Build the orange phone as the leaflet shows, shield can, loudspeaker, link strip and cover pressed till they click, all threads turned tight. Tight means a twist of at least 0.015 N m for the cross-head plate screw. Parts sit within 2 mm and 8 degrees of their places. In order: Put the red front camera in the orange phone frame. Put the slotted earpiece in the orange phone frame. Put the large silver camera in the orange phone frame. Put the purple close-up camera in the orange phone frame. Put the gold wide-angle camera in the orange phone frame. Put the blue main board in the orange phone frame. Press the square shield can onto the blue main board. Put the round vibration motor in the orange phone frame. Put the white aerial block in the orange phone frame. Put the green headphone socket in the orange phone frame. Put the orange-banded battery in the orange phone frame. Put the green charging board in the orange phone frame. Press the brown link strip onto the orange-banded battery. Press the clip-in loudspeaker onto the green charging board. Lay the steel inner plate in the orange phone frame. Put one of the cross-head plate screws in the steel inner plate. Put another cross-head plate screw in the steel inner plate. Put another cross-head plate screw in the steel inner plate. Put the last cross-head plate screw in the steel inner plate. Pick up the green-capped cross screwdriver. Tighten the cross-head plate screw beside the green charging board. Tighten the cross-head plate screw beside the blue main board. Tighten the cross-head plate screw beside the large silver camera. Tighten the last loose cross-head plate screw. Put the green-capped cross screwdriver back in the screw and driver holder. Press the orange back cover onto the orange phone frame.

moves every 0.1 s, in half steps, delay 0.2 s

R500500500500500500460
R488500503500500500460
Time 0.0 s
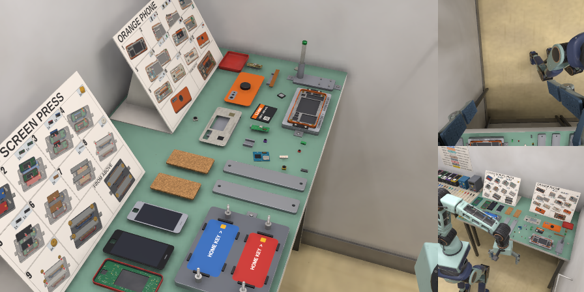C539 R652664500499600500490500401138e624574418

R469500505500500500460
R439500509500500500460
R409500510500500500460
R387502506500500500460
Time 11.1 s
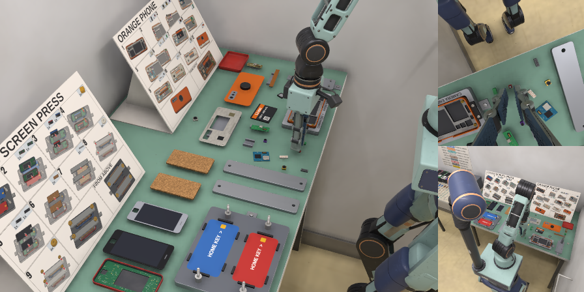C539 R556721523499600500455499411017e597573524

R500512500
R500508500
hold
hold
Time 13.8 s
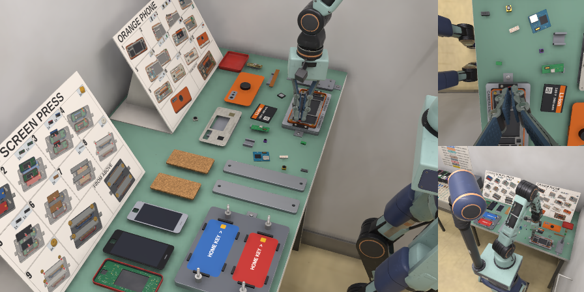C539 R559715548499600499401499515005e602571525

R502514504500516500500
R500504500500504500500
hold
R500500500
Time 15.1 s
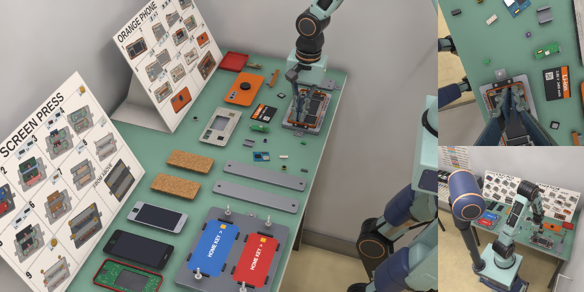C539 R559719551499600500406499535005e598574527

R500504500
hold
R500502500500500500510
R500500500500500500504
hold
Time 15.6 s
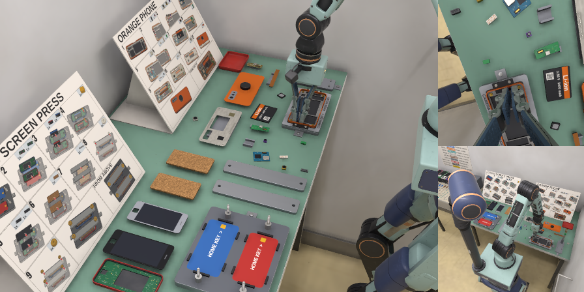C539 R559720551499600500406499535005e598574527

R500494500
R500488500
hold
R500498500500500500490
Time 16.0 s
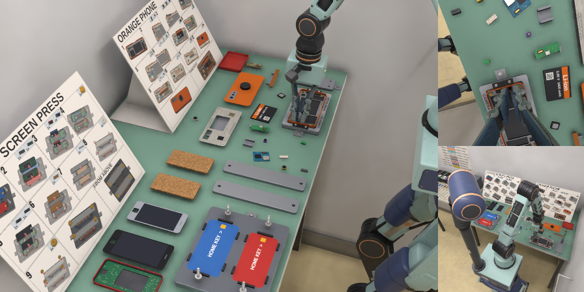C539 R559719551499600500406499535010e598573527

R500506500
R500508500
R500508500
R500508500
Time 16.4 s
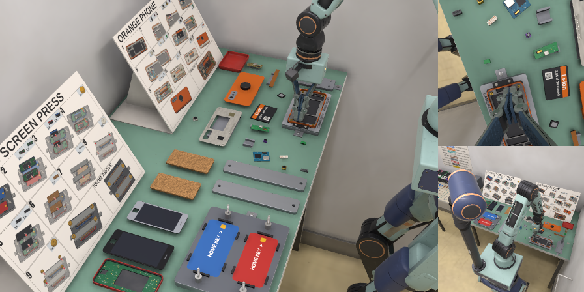C539 R559719551499600500406499535000e598573526

hold
hold
R500484498500500500520
R499466492
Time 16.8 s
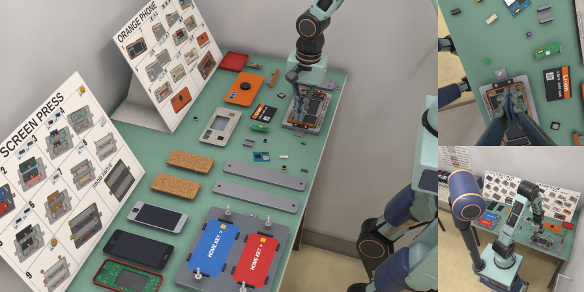C539 R559720551499600500406499535000e598574527

R500454460
R499450424500498500500
R497462395
R497480379498498498500
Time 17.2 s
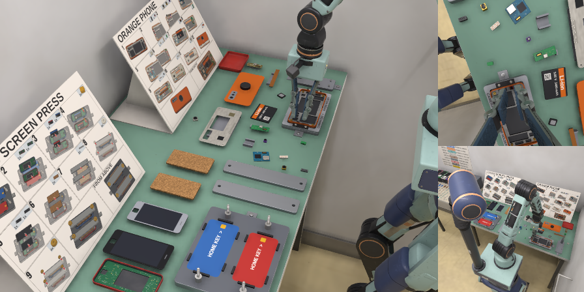C539 R559714547499600500406499535024e602570522

R497498377498496498500
R499510379
R499522401498498500500e484502474
R500530430498498500500
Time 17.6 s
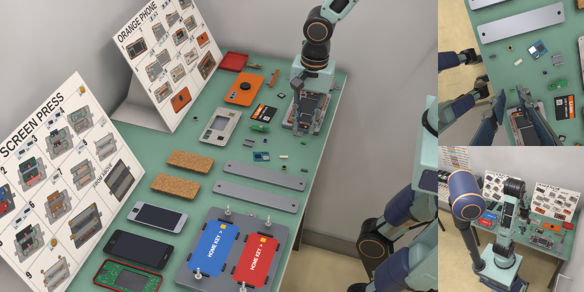C539 R559709522499600500405499533026e606565508

R499530464
R499526486
R500514498
hold
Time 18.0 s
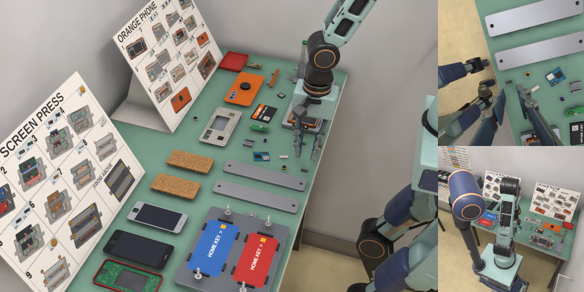C539 R558714506500600500405500531026e601567503

R500500500
hold
R500502502
R504508502500498500500
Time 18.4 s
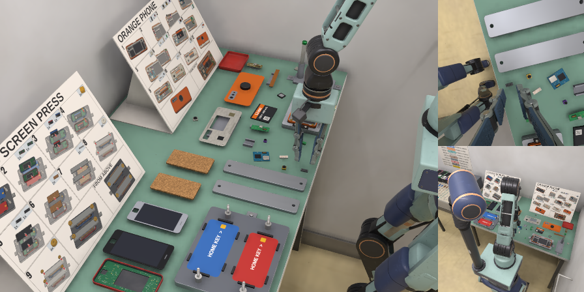C539 R559716505500600499405500532026e599567504

R506516501
R504524500
R502528500
R500522500
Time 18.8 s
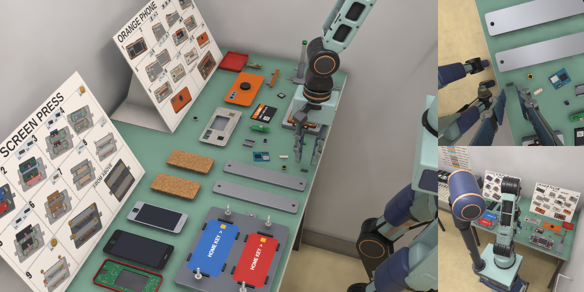C539 R559718506500600499405500531026e597568504

R500514500
R498510500
R500512500
R500508500
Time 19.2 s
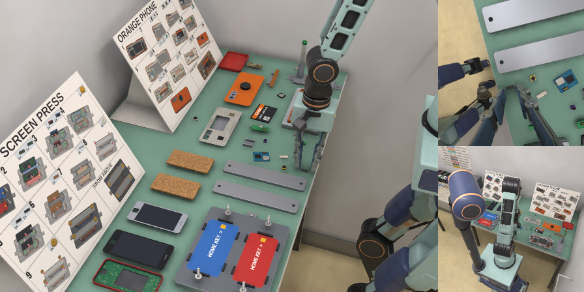C539 R559723506500600499405500531026e593571505

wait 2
R500502500
R500500500
hold
R500500500500500502490
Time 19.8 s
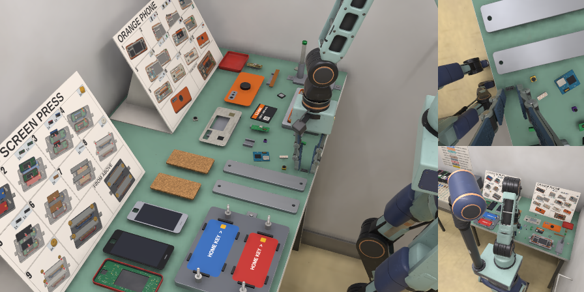C539 R559724506500600499405500531026e592572505

R500500500500500502490
R498500500500500500491
R500500500
hold
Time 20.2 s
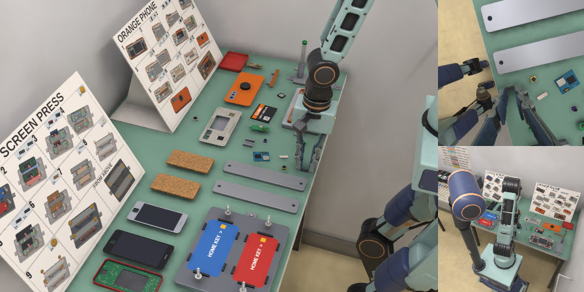C539 R559724506499600499405499531018e592572505

R500500500500500500495
hold
hold
hold
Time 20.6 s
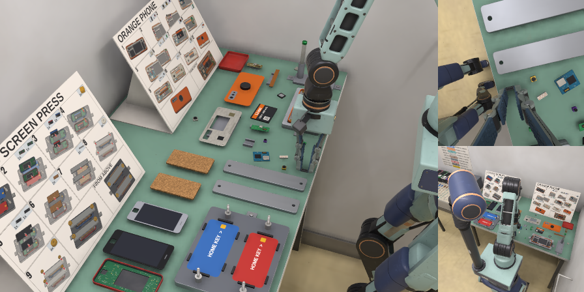C539 R559724506499600499405499531017e592572505

R500484502
R501466510
R507454539
R510454571500502500500
R511464597
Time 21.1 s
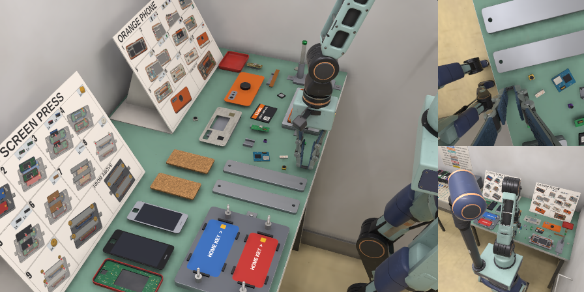C539 R559721506499600499405499531017e595569505

R512478614500504498500
R512494617
R512506616502502500500
R512516595e495516552
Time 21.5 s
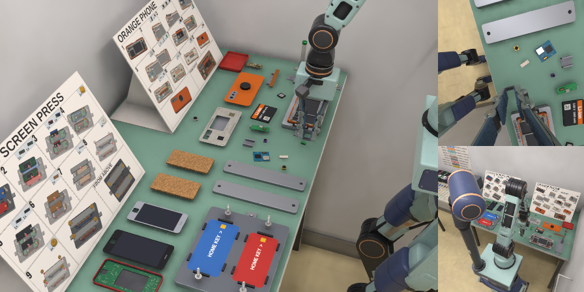C539 R562712527499600499405499532017e605566513

R508522569502502500500e490518545
R503526536
R501522512
R502514502
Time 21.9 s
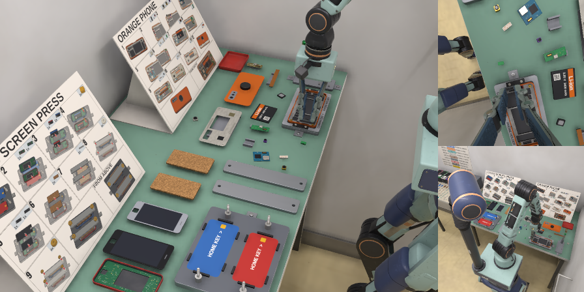C539 R564715548499600499406499534017e604570525

hold
hold
hold
hold
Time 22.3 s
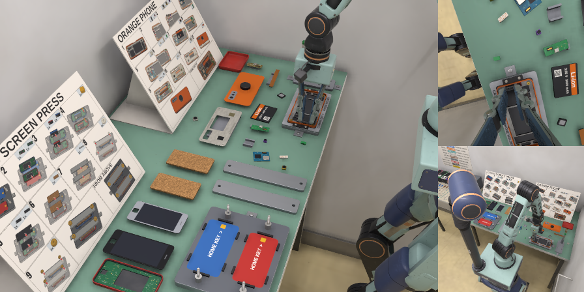C539 R564718549499600500406499534017e602571527

R500500500498500500500
R500504500
hold
R498502500
hold
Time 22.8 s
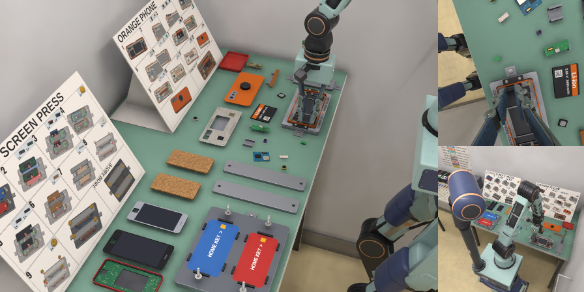C539 R564719549499600499406500534017e602572527

R500502500
hold
hold
R500498500500500498500
R500498500500500496500
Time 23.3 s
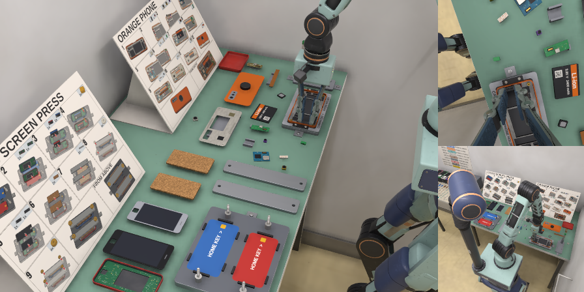C539 R564719549499600499406499534017e601572528

hold
hold
hold
hold
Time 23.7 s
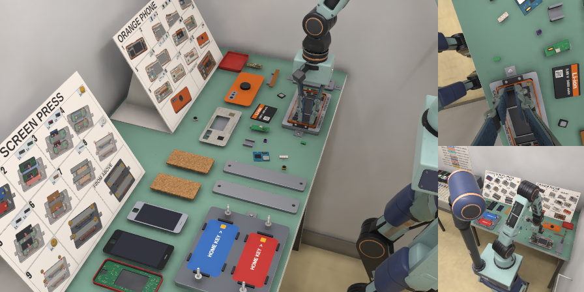C539 R564719549501600499406501534017e601572527

R500502498
hold
R500500500500500500510
R500500502500500500504
hold
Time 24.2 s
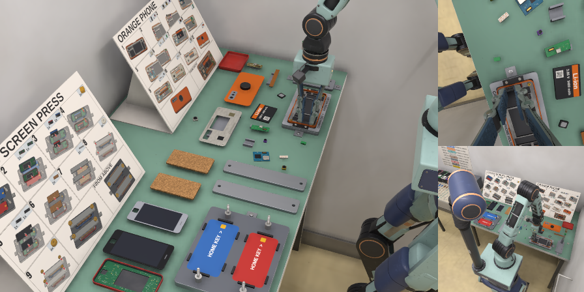C539 R564719549501600499406501534017e601572527

hold
hold
R500494498
R500488498
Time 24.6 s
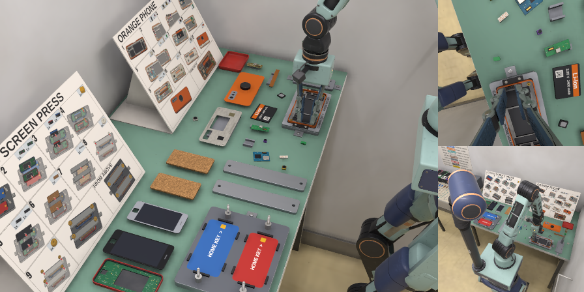C539 R564719549501600499406501534021e601572527

R500490500
R500498500500500500479
R500510500
R500518500
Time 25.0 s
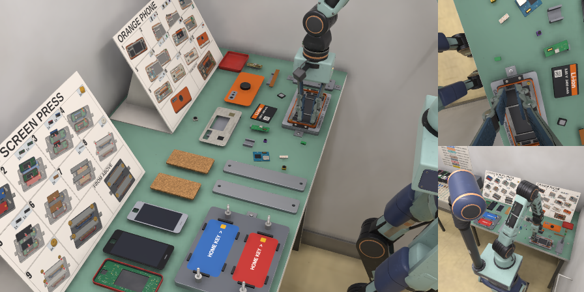C539 R564717549501600499406501534021e602571526

R500516502
R500508502
R500504500
hold
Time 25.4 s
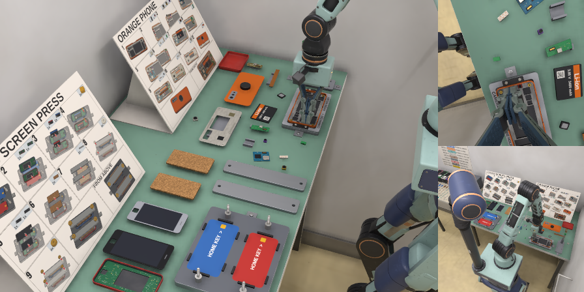C539 R564720549501600499406501534000e600573528

hold
R498484500500496500517
R492464499500490500500
R468448503500470500500
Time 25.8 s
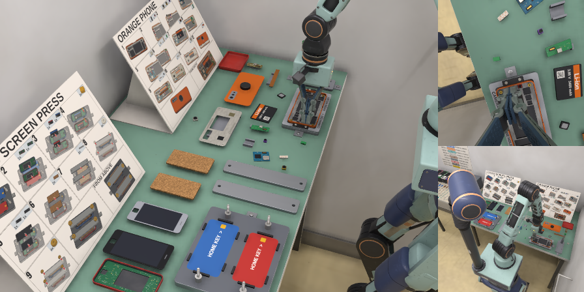C539 R564720549501600499406501534000e600573528

R437444506500452500500
R411454508500444500500
R395466509500440500500
R389478510500442500500
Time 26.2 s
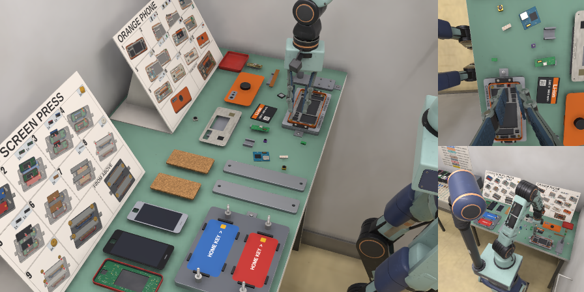C539 R555709550500600499400500508023e603570525

R389486510500444502500e455540534
R385492510500442502500
R387498510500444502500
R385504508500444502500
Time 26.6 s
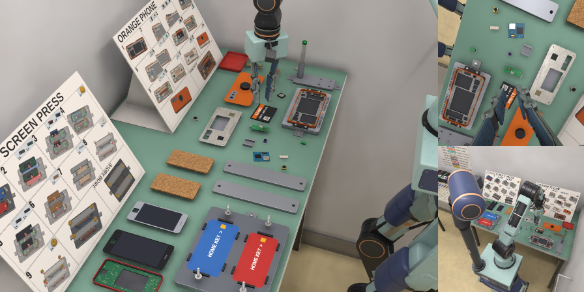C539 R533704552501600499405500469023e595576530

R385510508500442502500
R389518510502442502500
R391526508502440502500
R415534506502446502500
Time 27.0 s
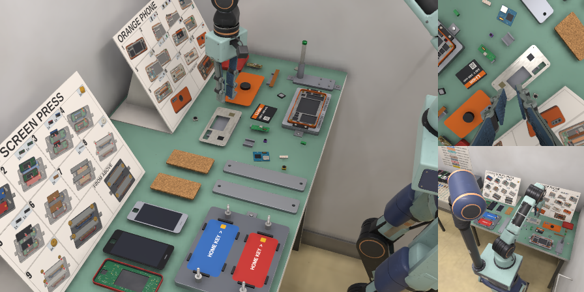C539 R505705555500600499431499427023e582590536

R437540504502452504500
R466536503502470504500
R488528503502486502500
R498514502
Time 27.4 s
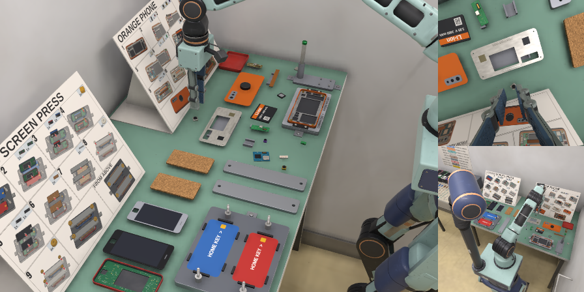C539 R489713556500600499463499407023e569609538

R500506500500500502500
hold
hold
R500504498500474500500
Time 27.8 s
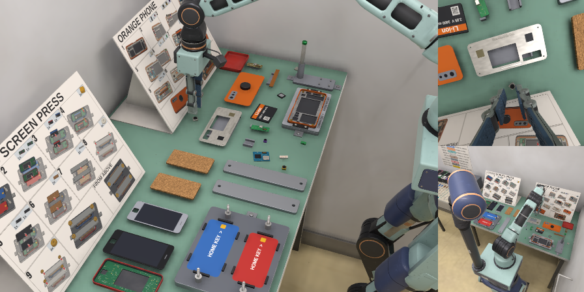C539 R488716556499600500466499406023e568612539

R500508496500446500500
R500512496500438500500
R500514496500442500500
R498520496500464500500
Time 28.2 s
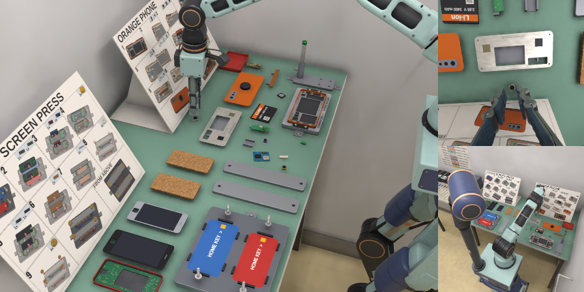C539 R488717556499600500491499400023e568612540

R500524500500488500500e497516508
R500522500e497516508
R500514500
R500512500
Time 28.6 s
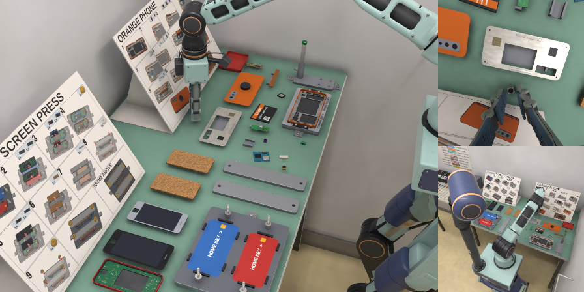C539 R488721555499600499514500401023e568615542

R500512500
R500508500
hold
hold
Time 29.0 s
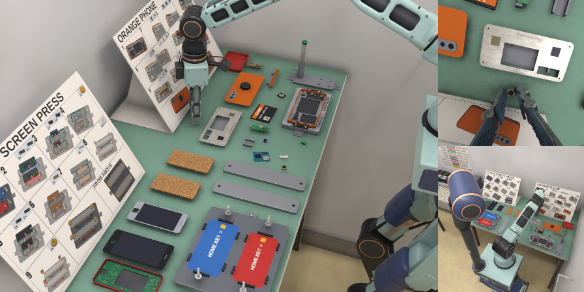C539 R488723555499600499513500401023e568617542

R500500500
R500494500
R500492500
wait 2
R500500500500500500486
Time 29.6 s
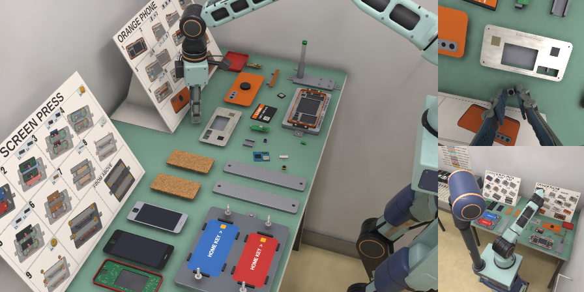C539 R488722555499600499513500401023e568616542

hold
hold
hold
R500502500500500500497
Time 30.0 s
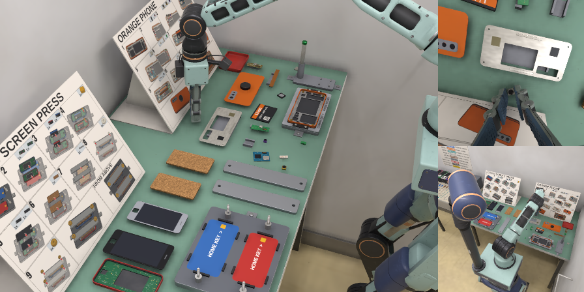C539 R488722555499600499513500401012e568616542

hold
hold
hold
R500502500500500498517
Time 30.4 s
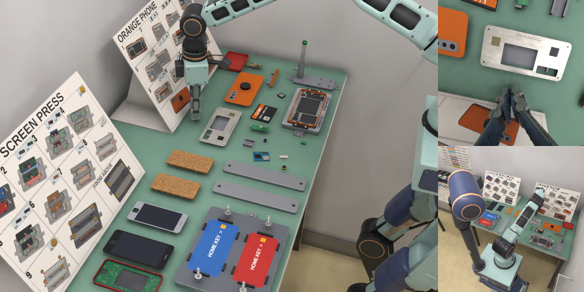C539 R488722555499600500513500401004e568616542

hold
hold
hold
hold
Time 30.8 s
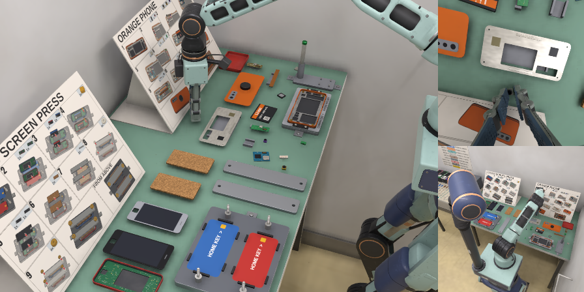C539 R488722555499600500513500401023e568616542

hold
hold
hold
R500490500
R500478500
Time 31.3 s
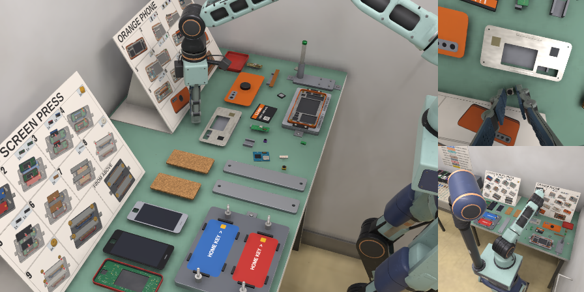C539 R488722555499600500513500401023e568617542

R500470500
R500470500
R500482500
hold
